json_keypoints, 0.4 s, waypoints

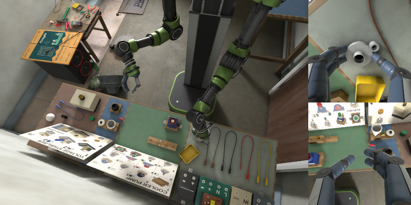R 476 -330 1027, 70 0 -71, 0 -100 0, 20, tips 0 -19 146, 12 18 146, -12 18 147. L 575 128 819, -1 0 -100, 57 82 0, 48, tips 0 33 145, 12 -32 147, -12 -33 147. Base. Camera 840 57 1912, -34 -23 -91, -32 94 -12
{"right": {"points": [391.2, -330.4, 1111.8, 475.7, -310.3, 1026.7, 475.8, -349.9, 1026.7], "thumb": [0.0, -18.9, 145.8], "index": [11.5, 17.7, 146.1], "middle": [-11.5, 17.8, 147.1]}, "left": {"points": [576.0, 127.6, 939.0, 594.8, 156.1, 819.1, 555.9, 100.2, 819.0], "thumb": [0.0, 32.9, 144.9], "index": [11.5, -32.0, 146.6], "middle": [-11.5, -32.7, 146.8]}, "base": [0.0, 0.0, 0.000]}

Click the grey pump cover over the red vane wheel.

{"right": {"points": [391.2, -330.4, 1111.8, 475.7, -310.3, 1026.7, 475.8, -350.0, 1026.7], "thumb": [0.0, -18.8, 145.8], "index": [11.5, 17.9, 146.1], "middle": [-11.5, 18.3, 147.3]}, "left": {"points": [574.8, 108.5, 989.8, 597.7, 106.4, 869.0, 583.1, 56.2, 878.9], "thumb": [0.0, 20.2, 142.3], "index": [11.5, -21.9, 144.7], "middle": [-11.5, -20.9, 144.8]}, "base": [0.1, 0.1, 0.000]}
